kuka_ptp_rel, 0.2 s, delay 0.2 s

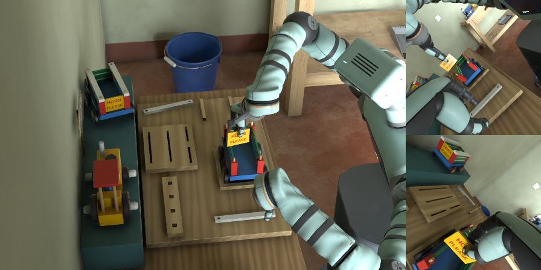R joints 154 32 -105 79 -121 142 -97, 533 -29 189, 0 0 -100, 28 -96 0, 0, tips 13 33 104, 17 45 105, 3 46 105. L joints 98 87 -48 105 159 -96 -10, 498 219 157, 0 0 -100, -7 100 0, 15, tips 13 -20 104, 13 -59 105, 5 -37 62. Torso joints 88. Base. Camera 714 1273 1339, -5 -75 -66, -100 7 0

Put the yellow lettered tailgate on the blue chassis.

R: PTP_REL {A1 -0.37, A2 -2.09, A3 -0.24, A4 -1.58, A5 0.70, A6 2.09, A7 2.71}
L: GRIP(15.2)
